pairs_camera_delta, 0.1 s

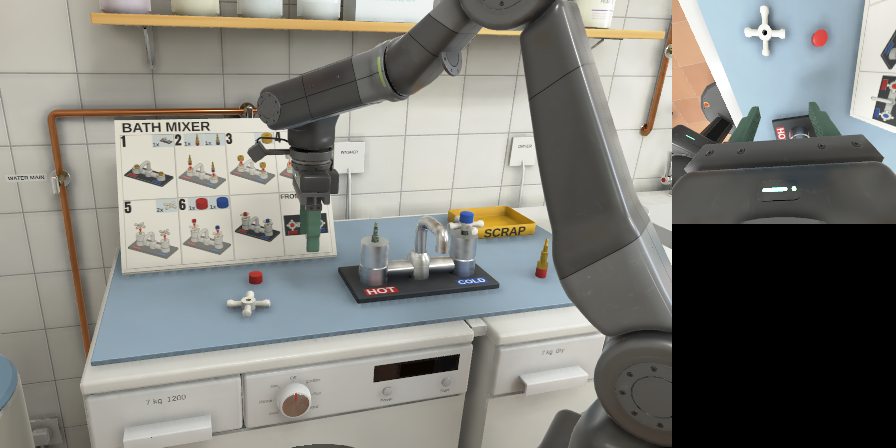R -45 19 910, -4 94 35, -19 -35 92, 70. Base. Camera 471, 3 -93 -36

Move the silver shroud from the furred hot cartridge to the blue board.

position x=+43 y=-27 z=+10 rotation rx=-0.4 ry=+15.1 rz=+5.2 | base forward=+0 left=+0 turn_left=+0.0
